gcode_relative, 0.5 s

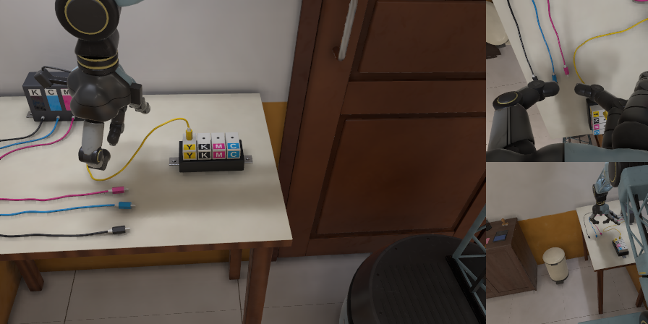R 905 -45 112, 8 -3 -100, -22 -97 2, 25, tips 0 -25 158, 30 125 157, 0 23 160, -30 123 158. Base. Camera 744 563 634, -10 -73 -67, -99 9 5

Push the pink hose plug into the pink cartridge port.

G91 G1 X1.2 Y-0.9 Z-63.3 A1.1 B10.9 C-1.5 S25.3
